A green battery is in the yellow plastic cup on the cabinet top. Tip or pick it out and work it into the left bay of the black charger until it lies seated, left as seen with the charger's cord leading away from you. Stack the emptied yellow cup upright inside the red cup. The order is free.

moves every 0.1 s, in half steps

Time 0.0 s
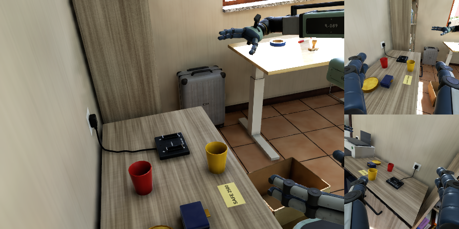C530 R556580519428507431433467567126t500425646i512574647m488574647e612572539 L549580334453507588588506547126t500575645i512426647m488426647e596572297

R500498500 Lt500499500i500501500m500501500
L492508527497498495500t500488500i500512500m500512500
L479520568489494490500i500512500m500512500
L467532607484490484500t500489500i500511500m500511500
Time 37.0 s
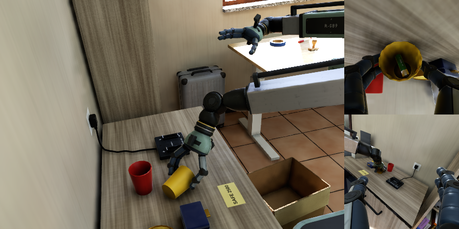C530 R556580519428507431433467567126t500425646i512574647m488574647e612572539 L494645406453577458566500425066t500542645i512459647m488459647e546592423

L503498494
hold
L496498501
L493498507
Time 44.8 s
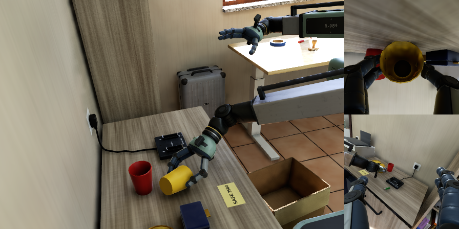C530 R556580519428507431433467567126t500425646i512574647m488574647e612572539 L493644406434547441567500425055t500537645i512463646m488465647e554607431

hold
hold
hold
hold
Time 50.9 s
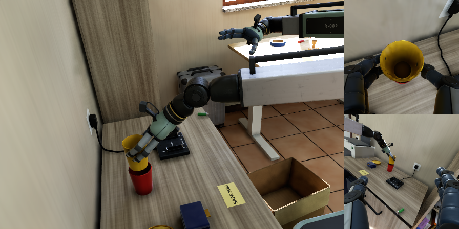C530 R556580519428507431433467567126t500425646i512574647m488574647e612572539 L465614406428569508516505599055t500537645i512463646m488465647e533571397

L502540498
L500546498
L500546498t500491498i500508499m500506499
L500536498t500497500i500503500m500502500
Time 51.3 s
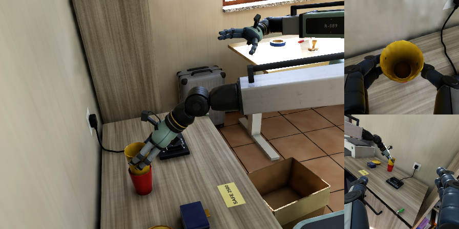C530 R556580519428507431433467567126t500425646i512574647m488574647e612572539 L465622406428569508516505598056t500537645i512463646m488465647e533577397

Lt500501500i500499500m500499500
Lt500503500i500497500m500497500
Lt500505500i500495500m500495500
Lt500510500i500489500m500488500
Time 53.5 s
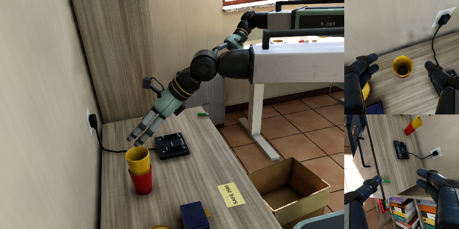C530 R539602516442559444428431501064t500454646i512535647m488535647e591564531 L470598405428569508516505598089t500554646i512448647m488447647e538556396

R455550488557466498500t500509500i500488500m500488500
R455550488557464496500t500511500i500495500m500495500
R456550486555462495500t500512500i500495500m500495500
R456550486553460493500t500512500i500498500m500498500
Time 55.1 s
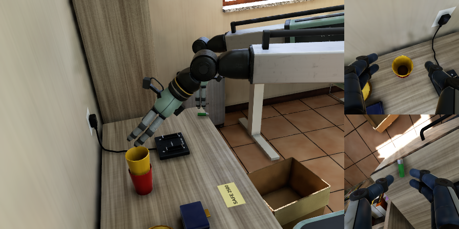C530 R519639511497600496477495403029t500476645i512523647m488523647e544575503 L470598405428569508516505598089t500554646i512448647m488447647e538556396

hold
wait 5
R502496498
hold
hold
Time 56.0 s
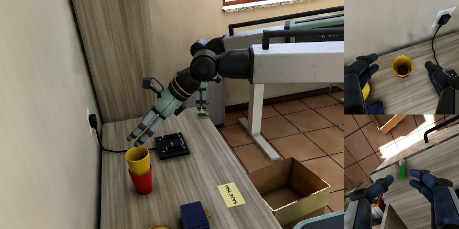C530 R519641511500600500483500401029t500476645i512523647m488523647e542576502 L470598405428569508516505598089t500554646i512448647m488447647e538556396

hold
R505510497i500499500m500499500
R507524493500502500500t500504499i500497499m500497499
R507536493t500501500i500499500m500499500
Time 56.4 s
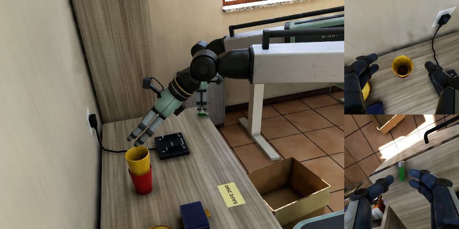C530 R520643510500600500483500402027t500478645i512521646m488521646e543577502 L470598405428569508516505598089t500554646i512448647m488447647e538556396

R505538495t500503499i500497499m500497499
R502540498t500499500i500500501m500500501
R502538498
R502526498i500501500m500501500
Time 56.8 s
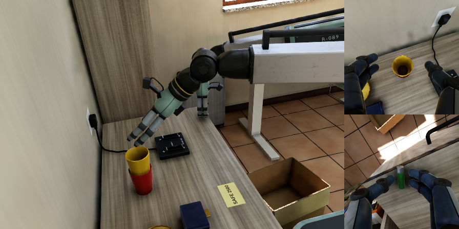C530 R520650510500600500482500402026t500478645i512521647m488521647e543583501 L470598405428569508516505598089t500554646i512448647m488447647e538556396

Rt500500501
R500504500
Rt500504500i500495500m500495500
Rt500505500i500496500m500496500
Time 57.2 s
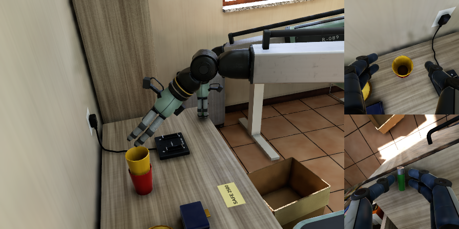C530 R521651510500600500482500402025t500479645i512521646m488521646e543584501 L470598405428569508516505598089t500554646i512448647m488447647e538556396

R500502498t500505500i500496500m500496500
Rt500505500i500495500m500495500
Rt500505500
Rt500505500i500495500m500495500
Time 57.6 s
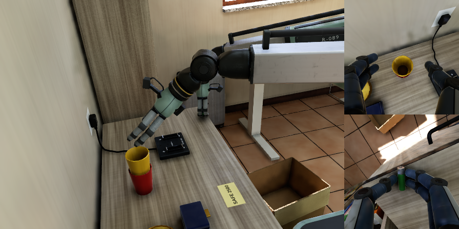C530 R521651510500600500482500402014t500483646i512514647m488514646e543584501 L470598405428569508516505598089t500554646i512448647m488447647e538556396

Rt500505500i500495500m500495500
Rt500505500i500495500m500495500
Rt500502499i500499500m500499500
Rt500506497i500497498m500497498
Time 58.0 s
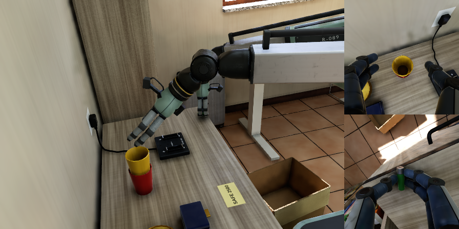C530 R520651510500600500482500402011t500484646i512512647m488512647e543584501 L470598405428569508516505598089t500554646i512448647m488447647e538556396

Rt500509496i500495497m500495497
Rt500510496m500494497
Ri500494498
hold
hold
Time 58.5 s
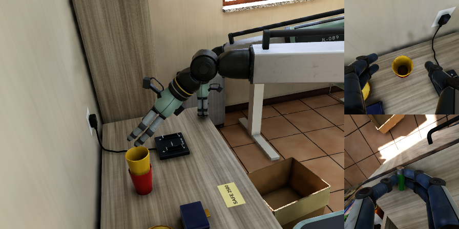C530 R520651510500600500482500402010t500485645i512512646m488512646e543584501 L470598405428569508516505598089t500554646i512448647m488447647e538556396

R500488498
R500472498500506500500
R499446496500532500500
R497426492500560500500
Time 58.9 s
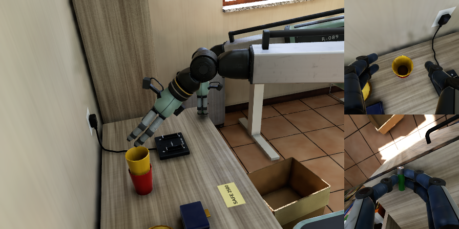C530 R520648510500600500478500403010t500486645i512512646m488512646e543581501 L470598405428569508516505598089t500554646i512448647m488447647e538556396

R489428476500584502500
R479442459500594502500
R468464437500598500500
R460480422500600500500
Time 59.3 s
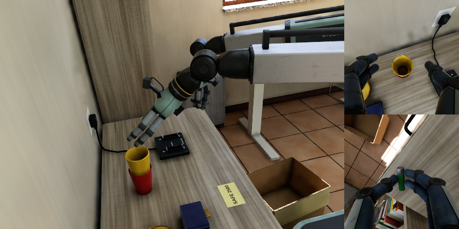C530 R518639506499600500440500420010t500486645i512512646m488512646e541573496 L470598405428569508516505598089t500554646i512448647m488447647e538556396

R456490411498600500500
R454494407498602502500
R452496407498600502500
R452496407498600502500
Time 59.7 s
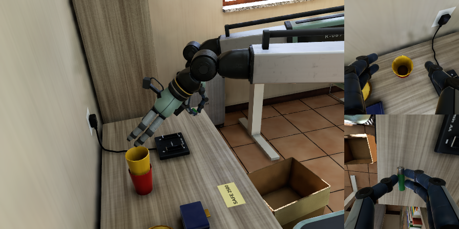C530 R510637491499600500405499470010t500486645i512512646m488512646e535573485 L470598405428569508516505598089t500554646i512448647m488447647e538556396

R452498407498600502500
R452498405498602502500
R452498405498602500500
R452496405498602500500
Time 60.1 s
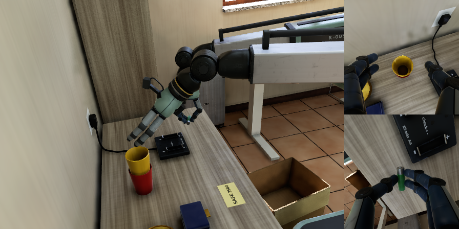C530 R503637478499600500402499518010t500486645i512512646m488512646e528573473 L470598405428569508516505598089t500554646i512448647m488447647e538556396

R452496407498600500500
R452496407498600502500
R452498407498600502500
R454500409498602502500
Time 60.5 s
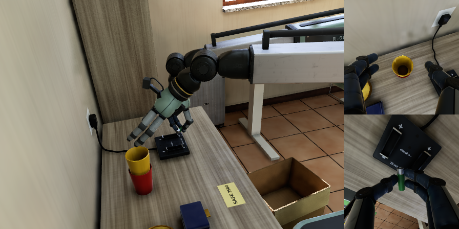C530 R495637463499600500426499567010t500486645i512512646m488512646e520573460 L470598405428569508516505598089t500554646i512448647m488447647e538556396

R461510418498602502500
R467520433498596502500
R480520457498570502500
hold
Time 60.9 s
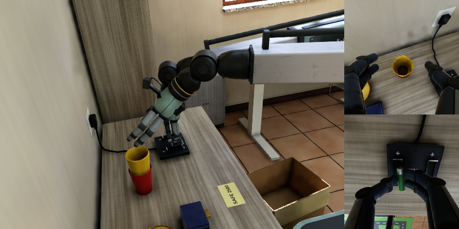C530 R488639450498600500475500597010t500486645i512512646m488512646e514575451 L470598405428569508516505598089t500554646i512448647m488447647e538556396

R497504492
R501500496500506500500
hold
hold
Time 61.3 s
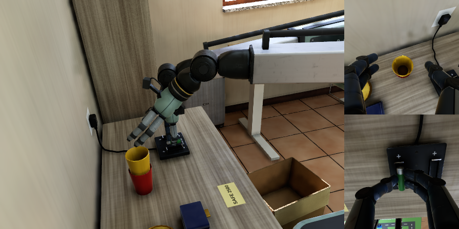C530 R488640449498600500482500598010t500486645i512512646m488512646e514576450 L470598405428569508516505598089t500554646i512448647m488447647e538556396

hold
R500502498500498500500
R501508496500496500500
R501514494
R503516496
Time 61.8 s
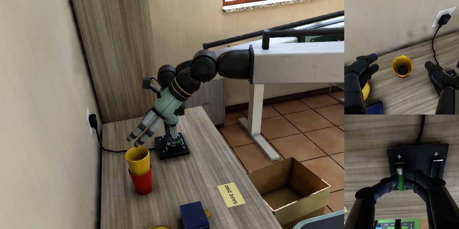C530 R488642448498600500481500598010t500486645i512512646m488512646e514577449 L470598405428569508516505598089t500554646i512448647m488447647e538556396

R502518498
R502518498t500506498i500495498m500496499
Rt500502499i500498499m500499499
Rt500499500i500501500m500501500
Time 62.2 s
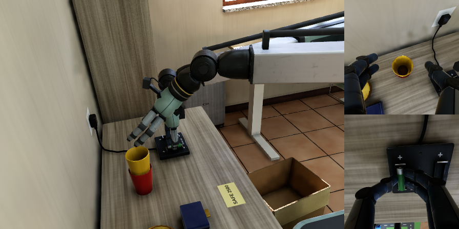C530 R488644448498600500481500598010t500485645i512512646m488512646e514579449 L470598405428569508516505598089t500554646i512448647m488447647e538556396

Rt500497500i500503500m500503500
R500500500t500497500i500504500m500504500
hold
Rt500499500
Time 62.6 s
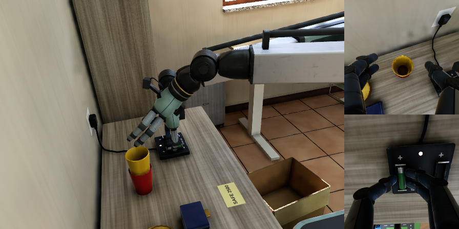C530 R488645448498600500481500598017t500482645i512516646m488516646e514580449 L470598405428569508516505598089t500554646i512448647m488447647e538556396

Ri500502500m500502500
hold
Rt500499500
Ri500501500
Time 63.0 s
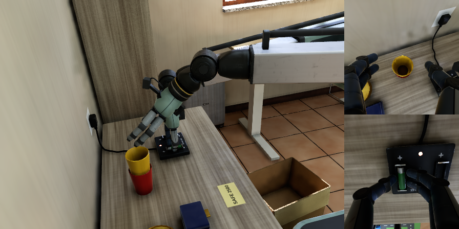C530 R488645448498600500481500598019t500482645i512517646m488517646e514580449 L470598405428569508516505598089t500554646i512448647m488447647e538556396

hold
hold
R502474500t500499500i500501500m500502500
R502448500500500502500t500494500i500506500m500507500
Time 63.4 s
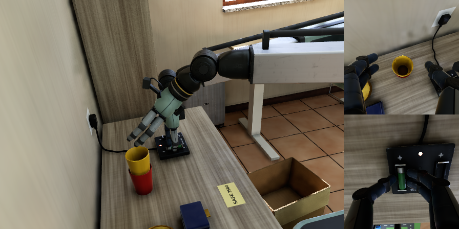C530 R488645448498600500481500598020t500481645i512518646m488518646e514579449 L470598405428569508516505598089t500554646i512448647m488447647e538556396

R508420499500500514500t500485500i500515500m500515500
R516406500498500528500
R530400500499500538500
R542400502498500544500m500504500
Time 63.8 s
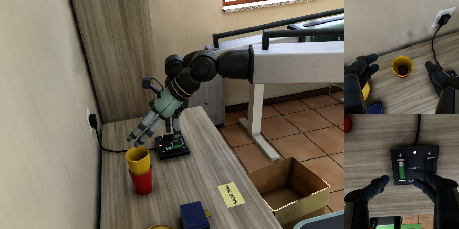C530 R489631448486599499481498598048t500467646i512531647m488531646e523568450 L470598405428569508516505598089t500554646i512448647m488447647e538556396

R554402501498500544500
R556408502498500544500
R544434502498500532500
R526462502
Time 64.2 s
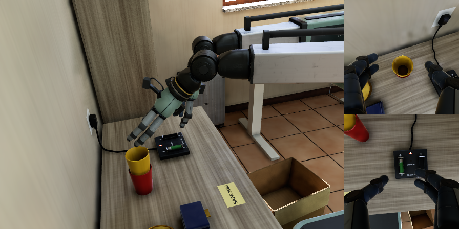C530 R497617448463593499482494598050t500466645i512533647m488532646e544559450 L470598405428569508516505598089t500554646i512448647m488447647e538556396

hold
hold
hold
hold
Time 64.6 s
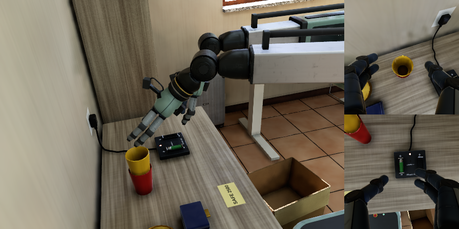C530 R498615449461592498482494598050t500466645i512533647m488532646e547558451 L470598405428569508516505598089t500554646i512448647m488447647e538556396

hold
hold
hold
hold
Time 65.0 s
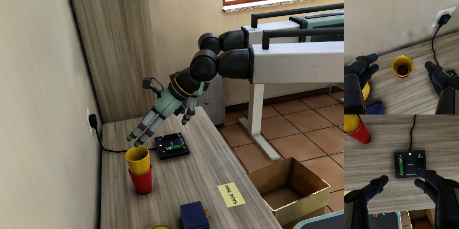C530 R498615449461592498482494598050t500466645i512533647m488532646e547558451 L470598405428569508516505598089t500554646i512448647m488447647e538556396

hold
hold
hold
hold
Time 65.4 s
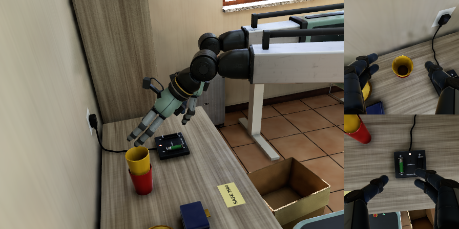C530 R498615449461592498482494598050t500466645i512533647m488532646e547558451 L470598405428569508516505598089t500554646i512448647m488447647e538556396

hold
hold
hold
hold
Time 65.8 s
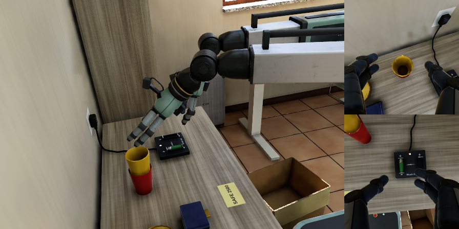C530 R498615449461592498482494598050t500466645i512533647m488532646e547558451 L470598405428569508516505598089t500554646i512448647m488447647e538556396

done
